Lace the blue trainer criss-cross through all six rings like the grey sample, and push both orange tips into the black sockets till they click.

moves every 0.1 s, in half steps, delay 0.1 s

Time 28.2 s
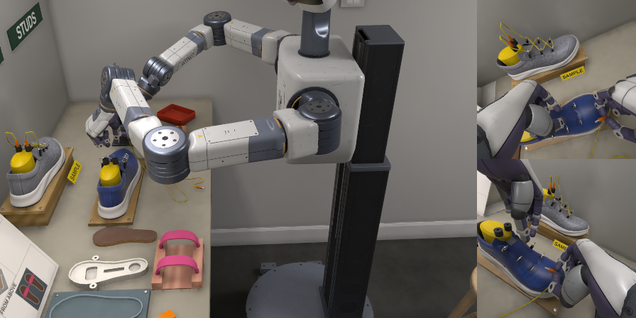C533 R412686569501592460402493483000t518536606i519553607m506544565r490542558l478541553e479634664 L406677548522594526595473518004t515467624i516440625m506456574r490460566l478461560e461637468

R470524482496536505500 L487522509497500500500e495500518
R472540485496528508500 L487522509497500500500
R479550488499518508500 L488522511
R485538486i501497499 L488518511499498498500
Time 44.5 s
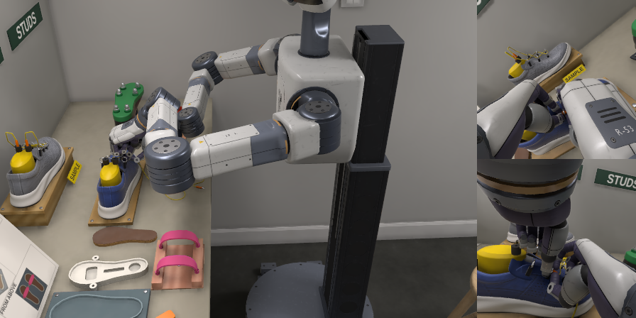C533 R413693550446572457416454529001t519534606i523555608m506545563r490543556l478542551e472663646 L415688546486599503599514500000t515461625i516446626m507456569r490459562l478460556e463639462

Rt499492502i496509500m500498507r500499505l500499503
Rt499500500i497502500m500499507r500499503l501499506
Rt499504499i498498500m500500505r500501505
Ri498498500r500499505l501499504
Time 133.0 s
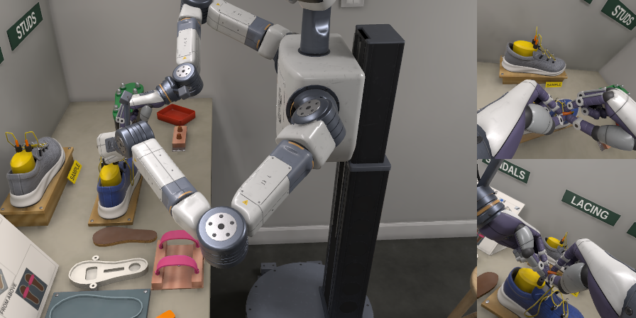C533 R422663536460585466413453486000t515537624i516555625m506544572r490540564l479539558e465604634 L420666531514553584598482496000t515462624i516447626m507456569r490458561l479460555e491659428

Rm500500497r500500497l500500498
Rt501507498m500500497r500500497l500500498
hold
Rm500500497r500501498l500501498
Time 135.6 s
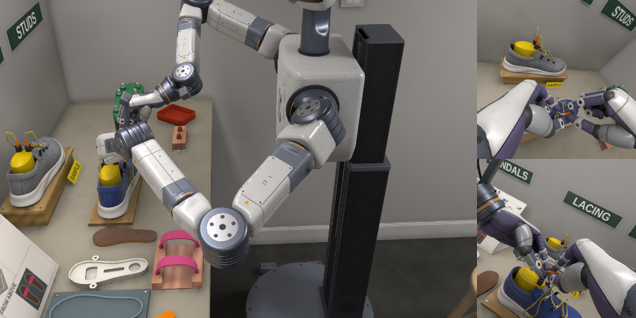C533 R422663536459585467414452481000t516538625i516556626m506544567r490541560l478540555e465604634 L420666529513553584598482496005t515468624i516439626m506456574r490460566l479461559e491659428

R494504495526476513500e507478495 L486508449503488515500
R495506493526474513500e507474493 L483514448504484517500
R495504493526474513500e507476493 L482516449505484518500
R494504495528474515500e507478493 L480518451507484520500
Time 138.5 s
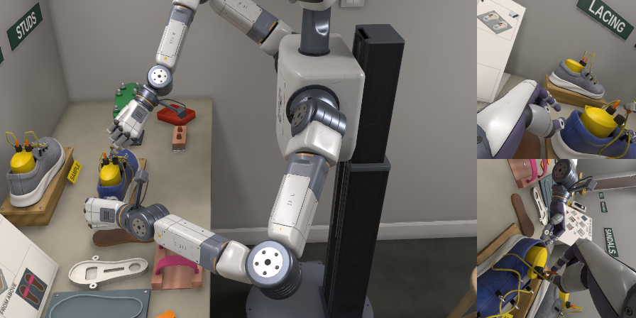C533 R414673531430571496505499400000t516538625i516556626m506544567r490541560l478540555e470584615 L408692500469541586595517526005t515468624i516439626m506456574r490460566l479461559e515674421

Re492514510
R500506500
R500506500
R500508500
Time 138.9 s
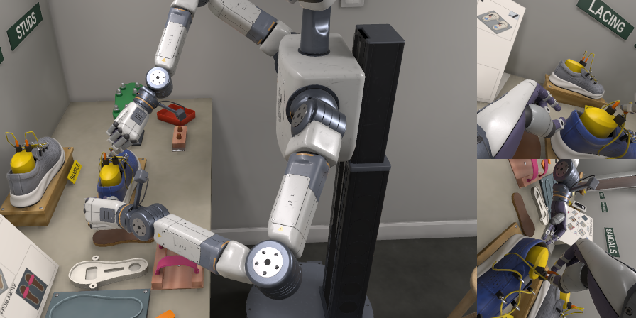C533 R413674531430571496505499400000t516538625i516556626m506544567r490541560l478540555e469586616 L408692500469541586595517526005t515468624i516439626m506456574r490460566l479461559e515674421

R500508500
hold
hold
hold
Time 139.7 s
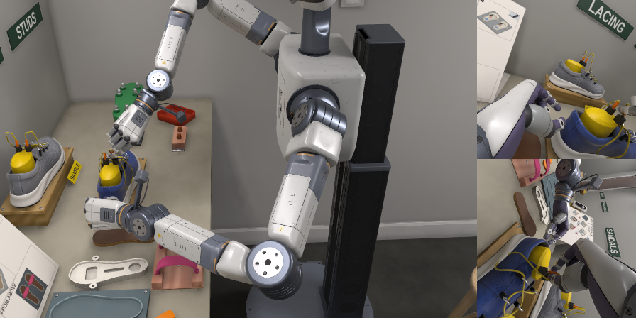C533 R413675531429571496505499400000t513539624i516556626m506544567r490542559l478541554e467588617 L408691500469541586595517526005t515468624i516439626m506456574r490460566l479461559e515674421

R501508502r500501498l500501498
R500502500m500501498r500501498
R500500500
hold
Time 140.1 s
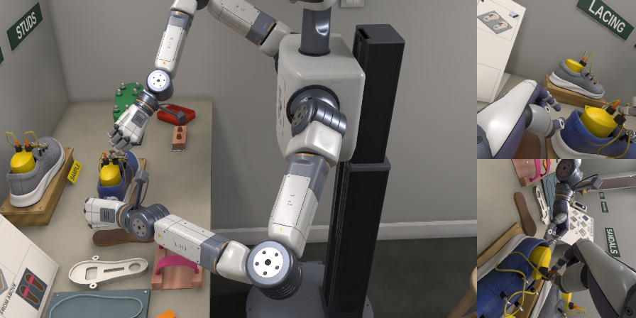C533 R413676531429570496505499400000t514539624i516556626m506545564r490543556l478542551e467588617 L408692500469541586595517526005t515468624i516439626m506456574r490460566l479461559e515674421

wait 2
Rt502506498i501491497m500500502r500499502l501499501
Rt501499500i500499499m500499504r500499504l501497503
Rt501494500i499505499m500499509r500497507l500498505
Rt501493500i499506499m500499505r500498507l500499504
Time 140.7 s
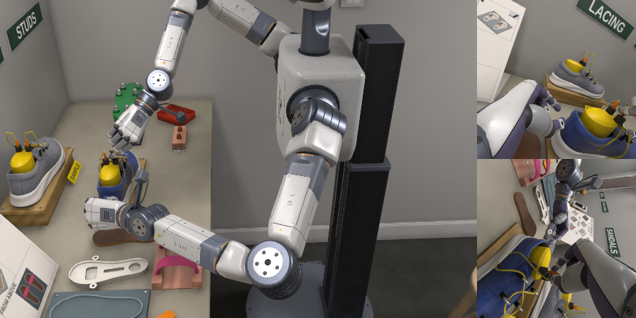C533 R413676531429571496505499400000t514538624i516556626m506545566r490542559l478540553e467588617 L408692500469541586595517526005t515468624i516439626m506456574r490460566l479461559e515674421

Ri499506500r500499505
R500500500i500503500m500500502r500501503l501500502
Rt500499500r500500502
Ri500499500l500500502
Rt500501500m500500502l500500502
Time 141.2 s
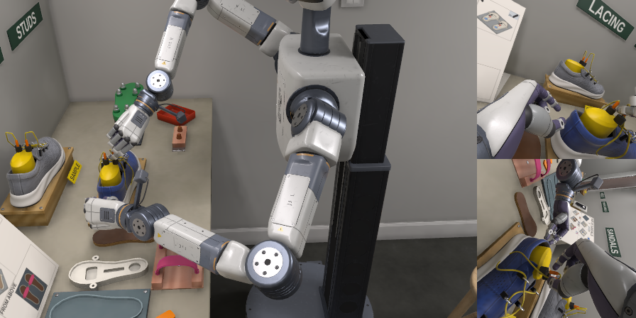C533 R413676532429571496505499400006t515532624i516562625m507544572r490540566l479540557e467588617 L408692500469541586595517526005t515468624i516439626m506456574r490460566l479461559e515674421

hold
R508494501
R517486500
R522480499497498495500
R523480498494496487500
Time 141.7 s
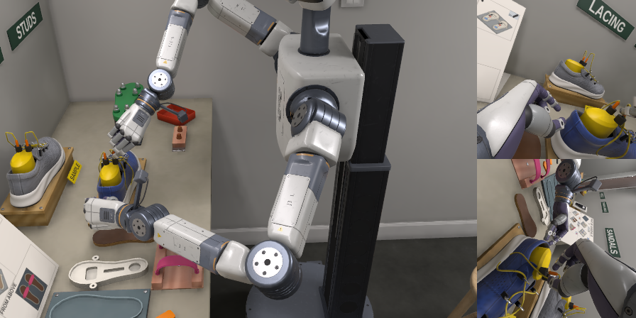C533 R415675532429571496505499400005t515533624i515561625m507544574r490540566l478540559e468587617 L408692500469541586595517526005t515468624i516439626m506456574r490460566l479461559e515674421

R518486497488494479500
R509490496483492473500
R502494496481490467500
R502498496481490467500
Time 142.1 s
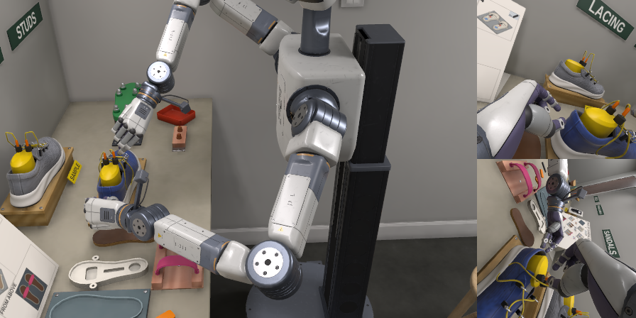C533 R419672531439579488508491401005t515533624i515561625m507544574r490540566l478540559e469587622 L408692500469541586595517526005t515468624i516439626m506456574r490460566l479461559e515674421

R501498494481490467500
R501500494480490468500
R499500496480490468500
R499502496481490469500
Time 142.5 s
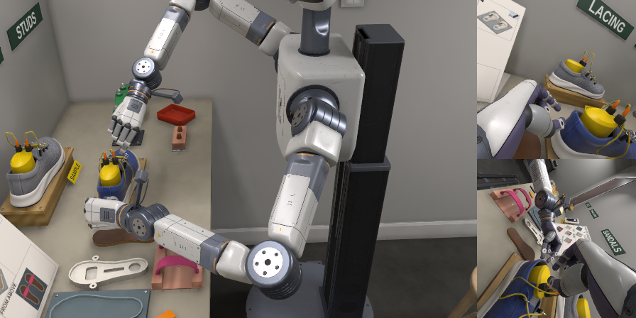C533 R420672529463588471511473404005t515533624i515561625m507544574r490540566l478540559e467594628 L408692500469541586595517526005t515468624i516439626m506456574r490460566l479461559e515674421

R499500496483490468500
R501500494483492468500
R498502494482492471500
R499502496486492476500
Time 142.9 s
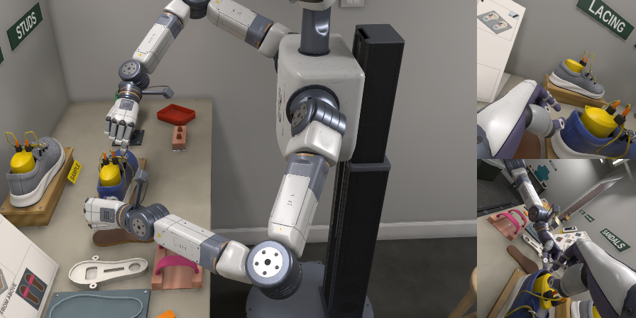C533 R421672528482590460510461408005t515533624i515561625m507544574r490540566l478540559e465599628 L408692500469541586595517526005t515468624i516439626m506456574r490460566l479461559e515674421

R499502498491496484500
hold
hold
hold
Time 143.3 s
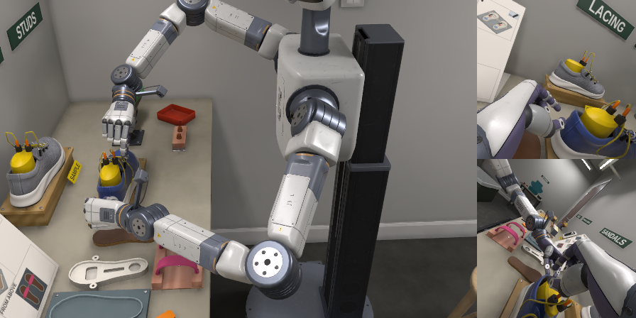C533 R421672527495588453508454412005t515533624i515561625m507544574r490540566l478540559e463603628 L408692500469541586595517526005t515468624i516439626m506456574r490460566l479461559e515674421

hold
Rt504501501i500504501m500500501
Rt527512497i499524501m499502517r500500505l500500501
Rt545530485i501554493m497527545r498510535l500500517
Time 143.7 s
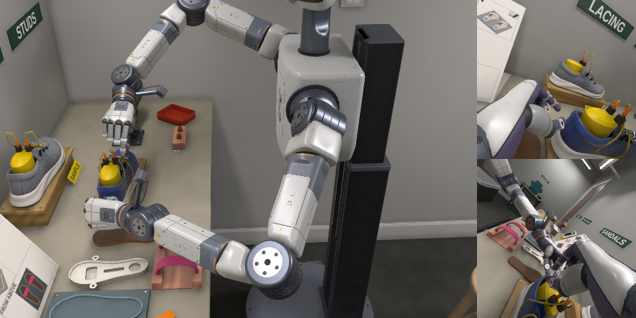C533 R421672527494588453508454412006t517533625i515563626m507544575r490540566l478540559e463603628 L408692500469541586595517526005t515468624i516439626m506456574r490460566l479461559e515674421

Rt545546469i506567479m495578545r493552553l493521541
Rt522554458i509553474m495605509r493596530l481565536
Rt498544463i509527481m501581484r495589501l479577512
Rt491525478i506510492r499551482l487560487
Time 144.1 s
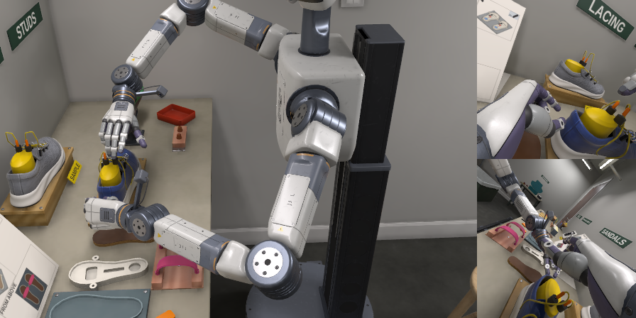C533 R421672527494588453508454412033t570586588i522634606m501633618r483610619l466579605e463603628 L408692500469541586595517526005t515468624i516439626m506456574r490460566l479461559e515674421

Ri504507493m503510490l497526483
Rt494504498i502505495m501503496r499509492l502509491
R496520491l501504496
R493552476
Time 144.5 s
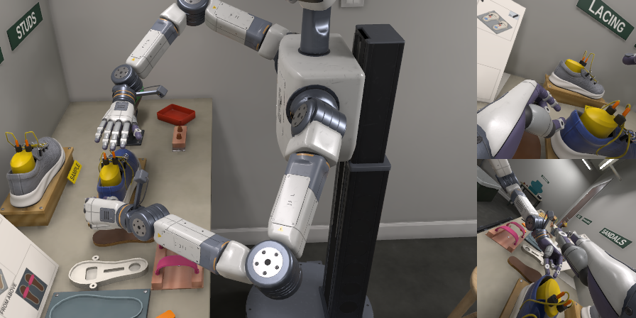C533 R421672527494588453508454412030t559602574i527643597m504653602r483643600l460622586e463603628 L408692500469541586595517526005t515468624i516439626m506456574r490460566l479461559e515674421

R489576466r500502498
R490578468498498501500r500500499
R492566479
R498552490
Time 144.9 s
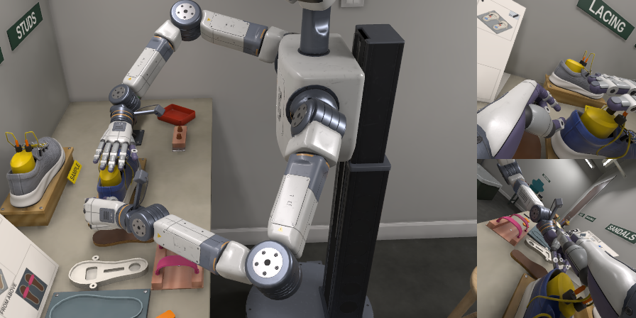C533 R419686521495588453509453412030t556604575i527644597m504653602r482644599l460623585e458614623 L408692500469541586595517526005t515468624i516439626m506456574r490460566l479461559e515674421

R500536497r500499500
R500524500r500499500
R498516501r500503496
R501512502
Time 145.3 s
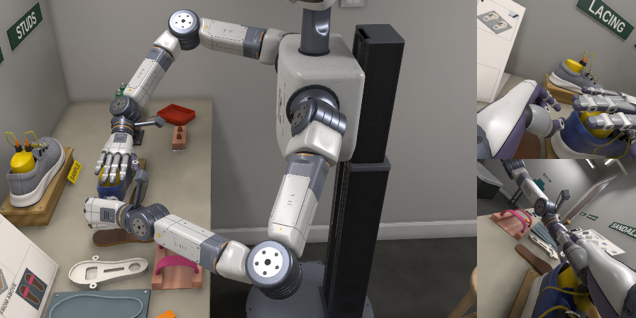C533 R419693520494588453509453412030t556604575i527644597m504653602r483639604l460623585e456621621 L408692500469541586595517526005t515468624i516439626m506456574r490460566l479461559e515674421

R502514503
R501518504
R500522503
R500524503
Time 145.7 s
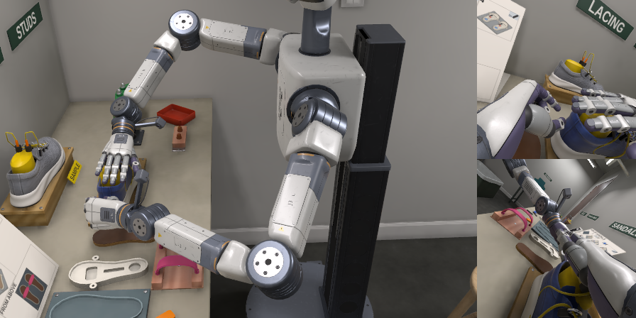C533 R419694520493588453509454412030t556604575i527644597m504653602r483642602l460623585e456621621 L408691500469541586595517526005t515468624i516439626m506456574r490460566l479461559e515674421

R500528503
R497532502
R497528502
hold
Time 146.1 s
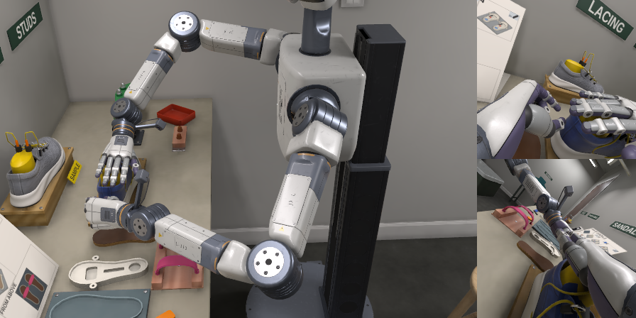C533 R419695520492588454510454412030t556604575i527644597m504653602r483642602l460623585e456622621 L408691500469541585595518526005t515468624i516439626m506456574r490460566l479461559e515674421

hold
hold
R500504500
R500480503
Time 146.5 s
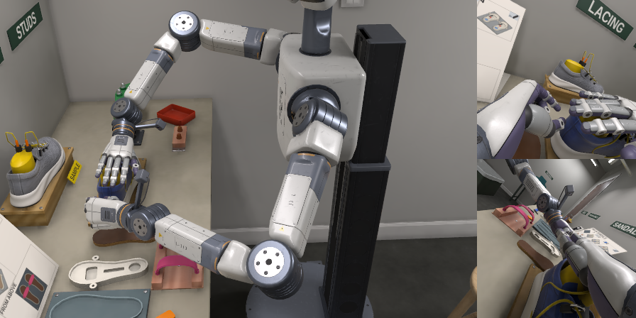C533 R419695521492589454510455411030t556604575i527644597m504653602r483642602l460623585e456622621 L408691500469541586595518526005t515468624i516439626m506456574r490460566l479461559e515674421

R502456510498502494500
R507434524504506495500
R521434547511512495500
R527444566517516493500
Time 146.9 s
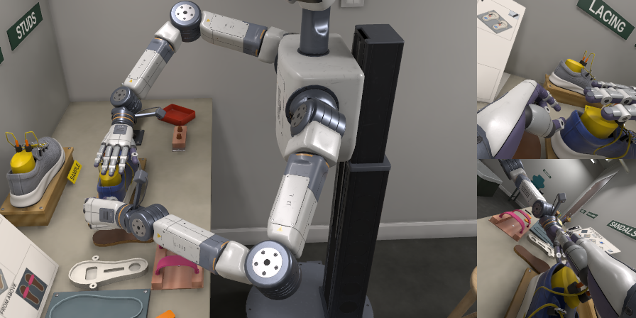C533 R420686524494590456506457410030t556604575i527644597m504653602r483642602l460623585e458614623 L408692500469541586595517526005t515468624i516439626m506456574r490460566l479461559e515674421

R529452580523518491500
R526454582523518491500
R525458573521516492500e554414521
R522466563520514493500e548436520
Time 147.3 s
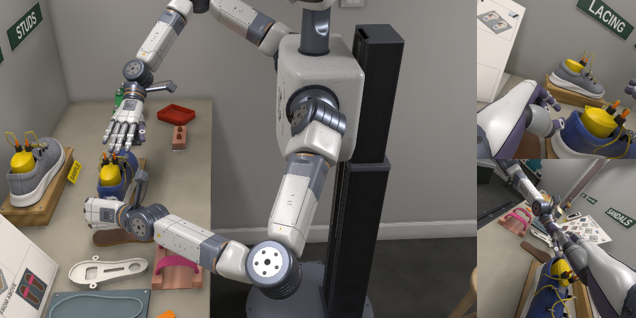C533 R425676540494595471492470405030t556604575i527644597m504653602r483642602l460623585e468595630 L408692500469541586595517526005t515468624i516439626m506456574r490460566l479461559e515674421

R514480537
R503494515506502498500
hold
hold
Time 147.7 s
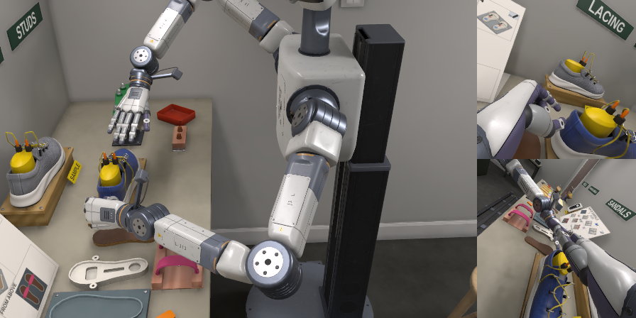C533 R428673547495597478487477403030t556604575i527644597m504653602r483642602l460623585e474586633 L408691500469541586595517526005t515468624i516439626m506456574r490460566l479461559e515674421

hold
hold
L517470493t500505500i500495499
R500500500 L531442485t500516500i500485499
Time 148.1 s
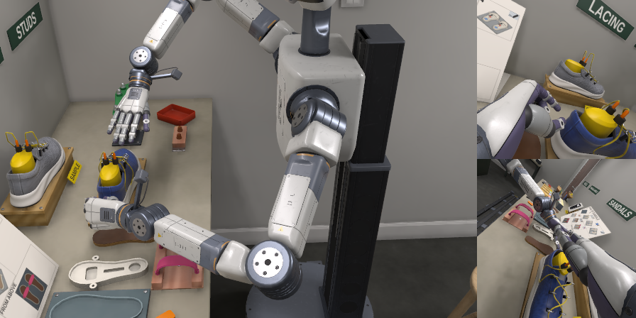C533 R428673547495597478487478403030t556604575i527644597m504653602r483642602l460623585e474586633 L408691500469541586595517526006t515468624i516438626m506456574r490460566l479461559e515674421

L542426480m500501500
L543426482e531446464
L543426482e531438464
L540432484e530442469
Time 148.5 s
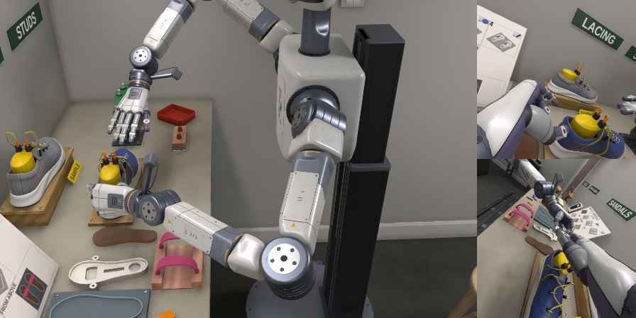C533 R428673547495597478487478403030t556604575i527644597m504653602r483642602l460623585e474586633 L416676496469542585595517527027t515483624i516424625m506457574r490460566l479461559e521667415

L525458490e520466483
L509482496
hold
hold
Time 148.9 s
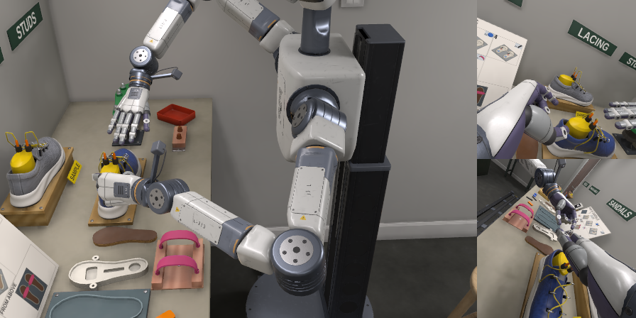C533 R428673547495597478487478403030t556604575i527644597m504653602r483642602l460623585e474586633 L421669494469542585595517526028t515483624i515424625m506457574r490460566l479461559e525659411

hold
hold
hold
hold
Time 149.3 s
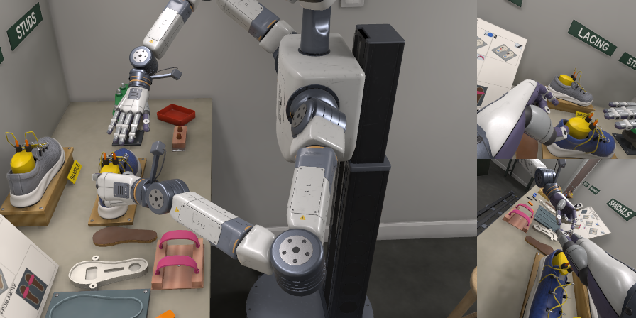C533 R428673547495597478487478403030t556604575i527644597m504653602r483642602l460623585e474586633 L421669494469541586595517526028t515483624i515424625m506457574r490460566l479461559e525659411

L500500500
hold
hold
hold
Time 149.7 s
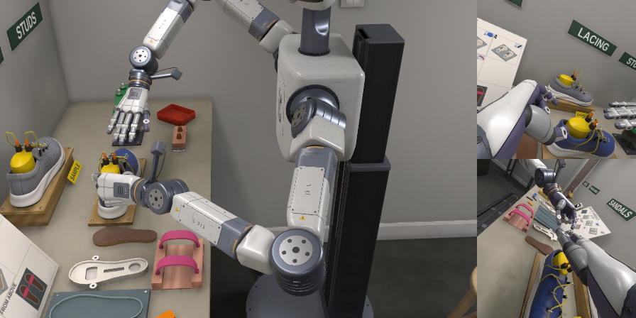C533 R428673547495597478487478403030t556604575i527644597m504653602r483642602l460623585e474586633 L421669494469541586595517526028t515483624i515424625m506457574r490460566l479461559e525659411

hold
hold
hold
hold
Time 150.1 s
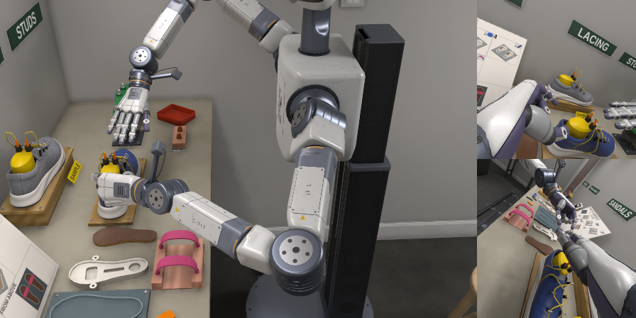C533 R428673547495597478487478403030t556604575i527644597m504653602r483642602l460623585e474586633 L421669494469541586595517526028t515483624i515424625m506457574r490460566l479461559e525659411

done
